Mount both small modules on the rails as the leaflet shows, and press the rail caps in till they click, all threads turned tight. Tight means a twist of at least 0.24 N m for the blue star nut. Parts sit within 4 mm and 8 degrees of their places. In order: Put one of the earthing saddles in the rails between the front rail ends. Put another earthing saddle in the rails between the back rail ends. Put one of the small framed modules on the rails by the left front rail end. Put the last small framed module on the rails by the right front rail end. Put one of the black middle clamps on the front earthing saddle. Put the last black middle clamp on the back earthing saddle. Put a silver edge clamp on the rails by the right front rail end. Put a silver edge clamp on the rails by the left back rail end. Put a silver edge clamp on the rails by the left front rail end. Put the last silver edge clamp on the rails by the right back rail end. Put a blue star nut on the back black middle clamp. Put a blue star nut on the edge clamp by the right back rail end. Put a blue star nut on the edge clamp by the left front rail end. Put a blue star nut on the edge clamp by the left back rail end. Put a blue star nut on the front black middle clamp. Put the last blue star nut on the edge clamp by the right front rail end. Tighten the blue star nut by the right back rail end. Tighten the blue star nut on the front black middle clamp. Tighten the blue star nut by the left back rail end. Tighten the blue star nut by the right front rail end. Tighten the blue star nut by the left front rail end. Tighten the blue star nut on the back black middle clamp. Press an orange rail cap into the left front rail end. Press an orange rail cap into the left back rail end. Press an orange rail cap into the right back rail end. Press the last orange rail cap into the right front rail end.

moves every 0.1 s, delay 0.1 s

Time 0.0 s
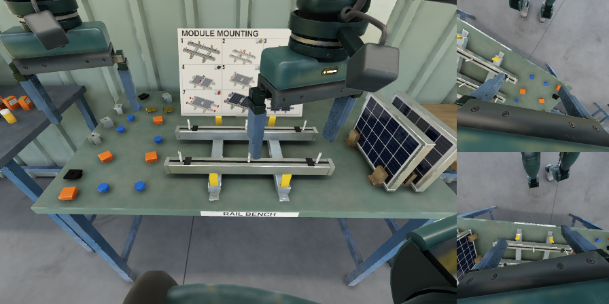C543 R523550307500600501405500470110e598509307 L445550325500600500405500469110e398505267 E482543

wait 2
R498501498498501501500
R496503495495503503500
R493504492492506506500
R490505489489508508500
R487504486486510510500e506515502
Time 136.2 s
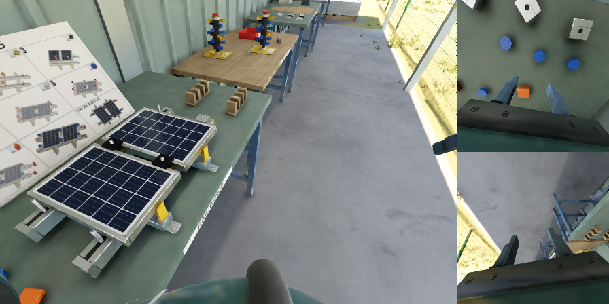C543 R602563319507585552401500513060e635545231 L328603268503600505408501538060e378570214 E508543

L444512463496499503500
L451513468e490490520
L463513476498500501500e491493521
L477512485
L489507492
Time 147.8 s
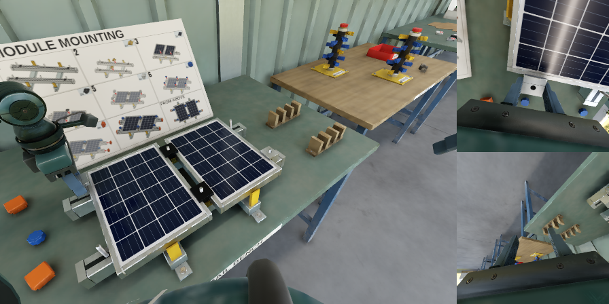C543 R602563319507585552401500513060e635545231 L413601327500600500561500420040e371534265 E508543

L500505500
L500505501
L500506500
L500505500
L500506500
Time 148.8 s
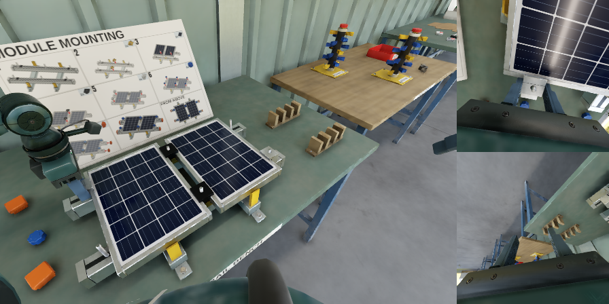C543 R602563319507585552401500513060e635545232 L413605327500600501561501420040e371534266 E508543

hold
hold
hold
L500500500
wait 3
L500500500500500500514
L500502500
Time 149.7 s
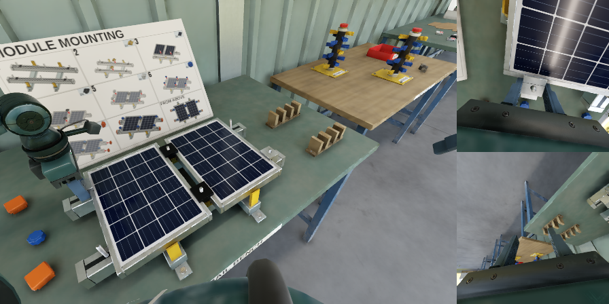C543 R602563319507585552401500513060e635545231 L413605327500600501561501420040e371534266 E508543

L500503500
L500503500499501501500
hold
L500500500500500500500
hold
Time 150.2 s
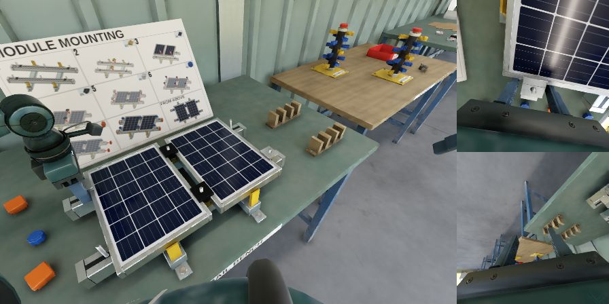C543 R602563319507585552401500513060e635545231 L413606327500600500560501420054e371533267 E508543

hold
hold
L499487499
L493475497500500500503
L477471490500502500500
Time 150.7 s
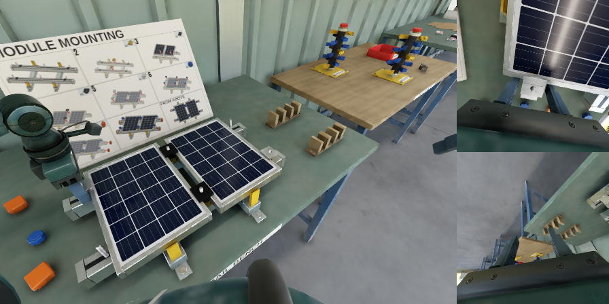C543 R602563319507585552401500513060e635545231 L413604326500600501560501420054e371534266 E508543

L460476483500506500500
L448485478502518500500
L444494476503530500500e501555453
L445500477504536501500e506543459
L447502478504539502500e508532466
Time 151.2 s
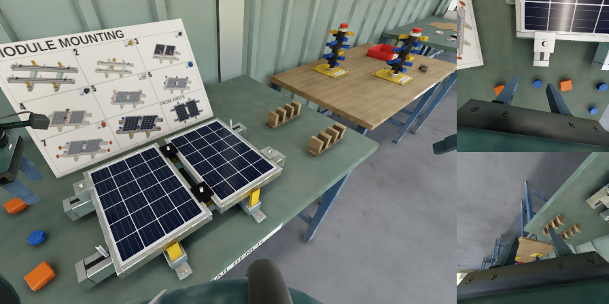C543 R602563319507585552401500513060e635545231 L393594318501600505540504408057e368555246 E508543

L451503480504540503500e508524470
L454504481505540504500e507515474
L455504482505540505500
L456505482505540505500
L457505483505540506500
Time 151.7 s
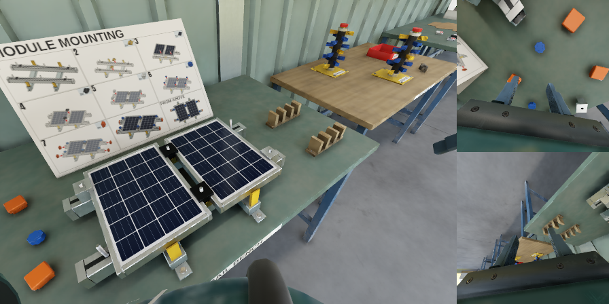C543 R602563319507585552401500513060e635545232 L368595308502599513471513405057e372567231 E508543

L458505483505539506500
L457506483505539507500
L456507482506540508500
L454508481506539508500e501496490
L452509480506539509500e499493494
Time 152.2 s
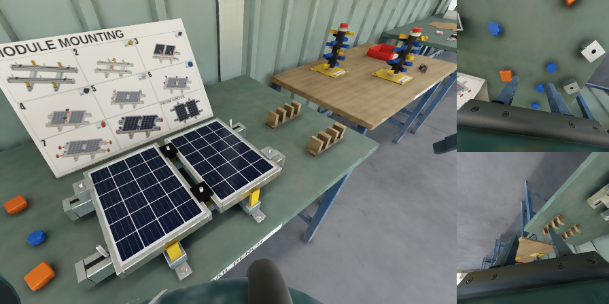C543 R602563319507585552401500513060e635545231 L345598299502598522415513449057e375569223 E508543

L450511481505537509500e498492499
L451514481505532509500e495492505
L460514485504522507500
L472513490502513504500
L487508497
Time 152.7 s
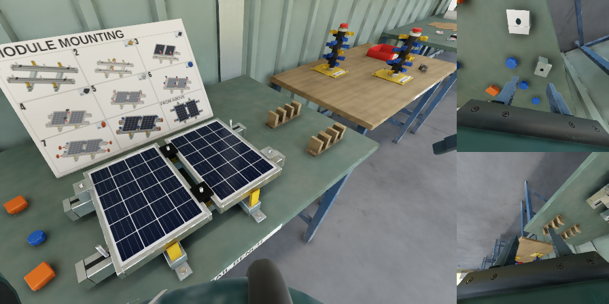C543 R602563319507585552401500513060e635545231 L321604289503596529400502504057e374566223 E508543

L496503500
L500500500500500501500
hold
L500502500
L500513502
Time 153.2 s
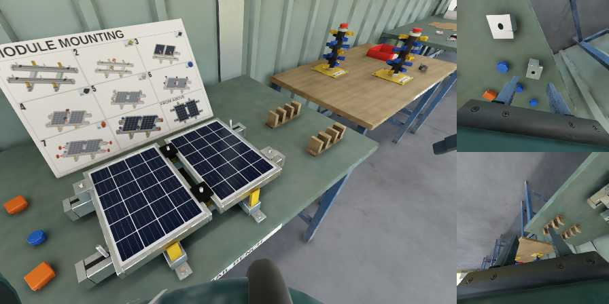C543 R602563319507585552401500513060e635545231 L317606288503596529400500509057e373565225 E508543

L500524503
L500528504500499501500
L500525504
L500516503
L499507501
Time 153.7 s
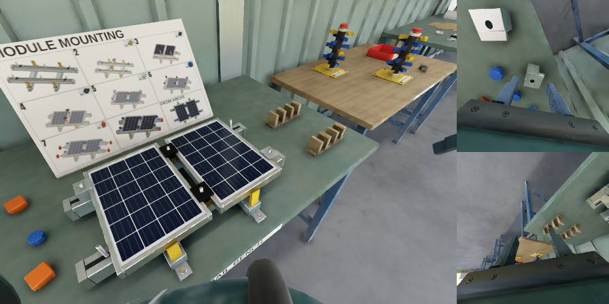C543 R602563319507585552401500513060e635545231 L317617290502596529400499508057e374569226 E508543

L500502500
hold
hold
hold
L500500500500500500460
L500500500500500500460
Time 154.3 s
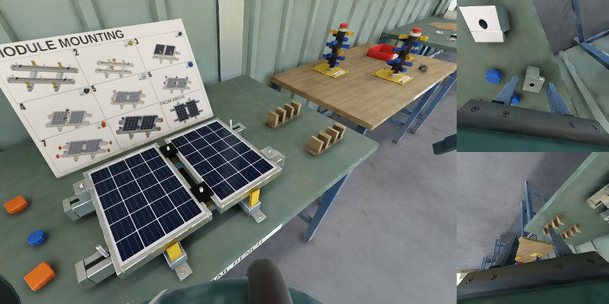C543 R602563319507585552401500513060e635545231 L317619290502596529400499508057e374569226 E508543

L500500500500500500460
L500500500500500500460
L500500500500500500464
hold
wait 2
L508490500
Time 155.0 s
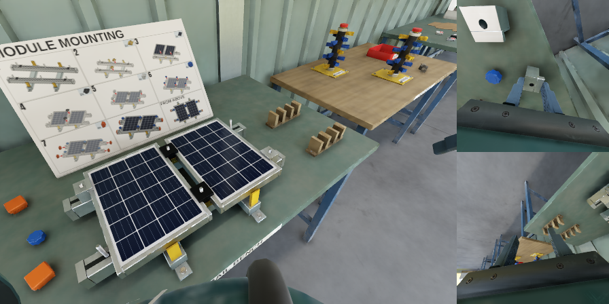C543 R602563319507585552401500513060e635545231 L317619290502596529400499508035e374569226 E508543

L518480499500501500500
L533473499500504500500
L546473500499508501500e511512481
L555476501497517503500
L558479501495525504500
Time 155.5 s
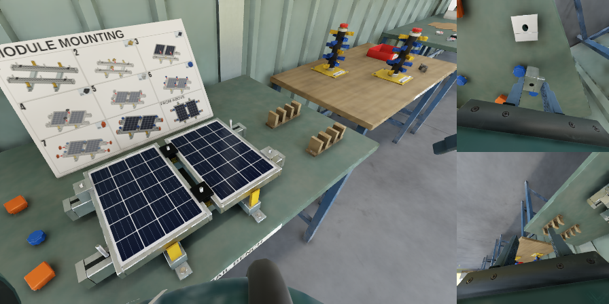C543 R602563319507585552401500513060e635545231 L332608290502596528401497516035e377572219 E508543

L559482501494532504500
L559483501494536504500
L557485501493538503500
L554487501494539502500
L552488501494539501500
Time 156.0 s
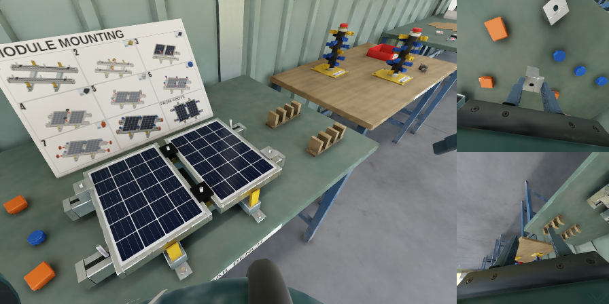C543 R602563319507585552401500513060e635545232 L362599290506599514428494569035e379571214 E508543

L551489500495539500500
L551489501495539499500e490487513
L551490501495539497500e489486517
L551490501496539496500e489486521
L551490501496538495500
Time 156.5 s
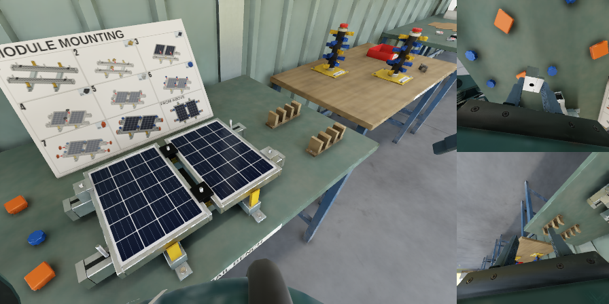C543 R602563319507585552401500513060e635545231 L389594290511599499489502599035e375565219 E508543

L553490501497538494500
L555490501497538493500
L558490501497538492500
L560490502497537491500
L560493503498532491500
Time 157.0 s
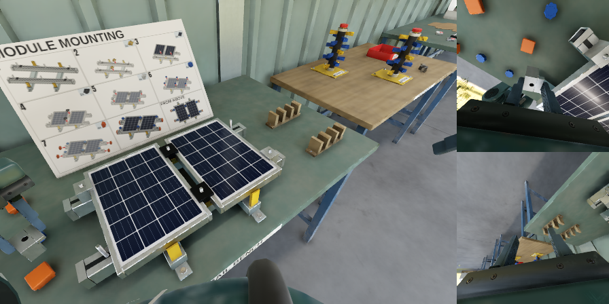C543 R602563319507585552401500513060e635545231 L417589290515598484555505584035e369557236 E508543

L557496502499526492500
L545500501499517494500
L531502501500509496500
L516503501
L506501501500501499500
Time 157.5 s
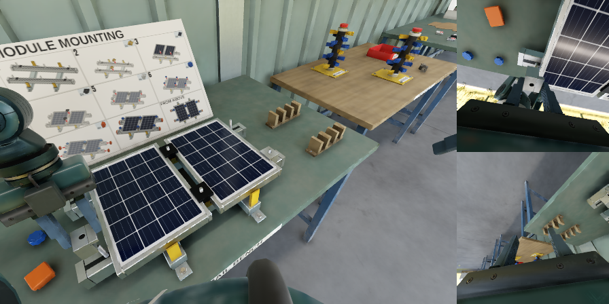C543 R602563319507585552401500513060e635545231 L440588290518596476580500560035e369539259 E508543

hold
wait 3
L500499501
L500499502
hold
hold
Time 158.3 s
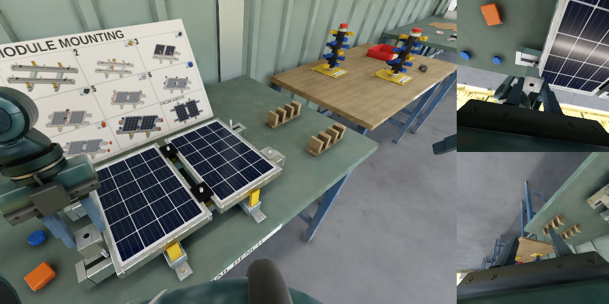C543 R602563319507585552401500513060e635545231 L441588291518595476580500560035e369538261 E508543

hold
L500501500
L500503500
L500505500
L500506500501500500500
L500505500
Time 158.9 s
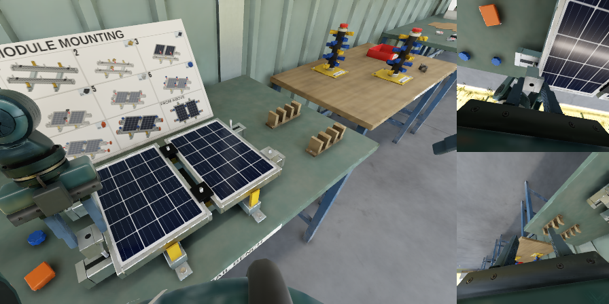C543 R602563319507585552401500513060e635545231 L441590291518595476580500560035e369538261 E508543

L500505500
L500505500
L500505500
L500505500
L500506500
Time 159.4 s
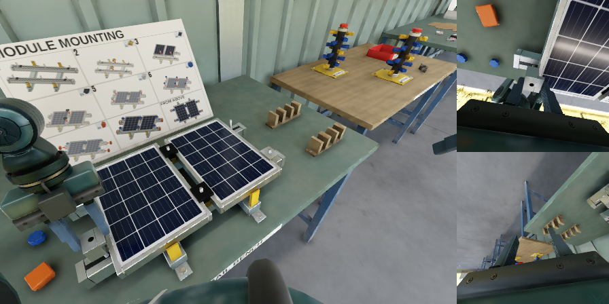C543 R602563319507585552401500513060e635545231 L441593291518596477580499560035e369538261 E508543

L500506500
L500505500
L500505500
L500505500
L500505500
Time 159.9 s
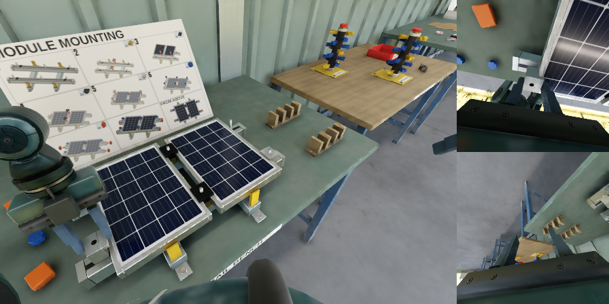C543 R602563319507585552401500513060e635545231 L441596291518596477580499560035e369539261 E508543

L500505500
L500506500
L500506500
L500505500
L500505500
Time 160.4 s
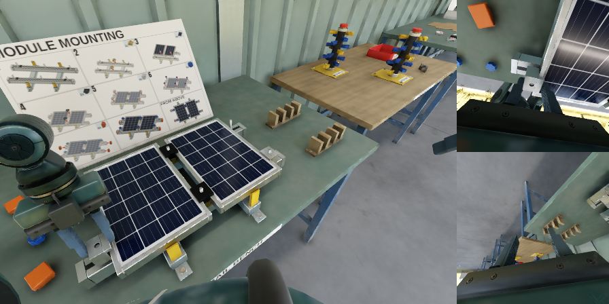C543 R602563319507585552401500513060e635545231 L441599291518596477580499560035e369539261 E508543

L500505500
L500505500
L500505500
Re501500500 L500505500e501496502
L500504500
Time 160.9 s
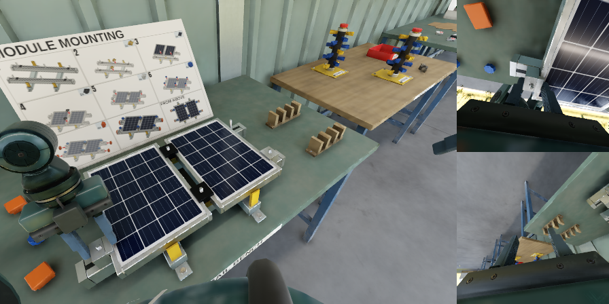C543 R602563319507585552401500513060e635545231 L441602291518596477580499560035e369539262 E508543

L500500500
hold
hold
hold
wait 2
L500500500500500500515
